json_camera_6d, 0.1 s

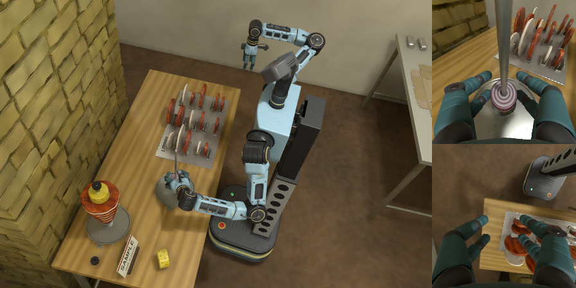R 175 -445 1959, -10 61 78, -2 79 -62, 50, tips 19 -33 131, 19 33 131, -19 33 131, -19 -33 131. L -190 150 1660, -33 -38 86, 94 -18 28, 38, tips 19 27 131, 19 -27 131, -19 -29 131, -19 28 131. Base. Camera 1531, 10 -61 -78
{"right": {"position": [0.175, -0.445, 1.959], "rotation": [0.995, 0.078, 0.069, -0.019, 0.786, -0.618], "gripper": 0.050, "thumb": [0.019, -0.033, 0.131], "index": [0.019, 0.033, 0.131], "middle": [-0.019, 0.033, 0.131], "ring": [-0.019, -0.033, 0.131]}, "left": {"position": [-0.190, 0.150, 1.660], "rotation": [-0.052, -0.905, -0.421, 0.942, -0.184, 0.280], "gripper": 0.038, "thumb": [0.019, 0.027, 0.131], "index": [0.019, -0.027, 0.131], "middle": [-0.019, -0.029, 0.131], "ring": [-0.019, 0.028, 0.131]}, "base": [0.000, 0.000, 0.000]}

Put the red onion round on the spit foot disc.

{"right": {"position": [0.175, -0.445, 1.959], "rotation": [0.995, 0.078, 0.069, -0.019, 0.786, -0.618], "gripper": 0.050, "thumb": [0.019, -0.033, 0.131], "index": [0.019, 0.033, 0.131], "middle": [-0.019, 0.033, 0.131], "ring": [-0.019, -0.033, 0.131]}, "left": {"position": [-0.193, 0.165, 1.678], "rotation": [-0.055, -0.908, -0.416, 0.942, -0.186, 0.281], "gripper": 0.044, "thumb": [0.019, 0.033, 0.131], "index": [0.019, -0.033, 0.131], "middle": [-0.019, 0.002, 0.119], "ring": [-0.019, -0.001, 0.119]}, "base": [0.000, 0.000, 0.000]}
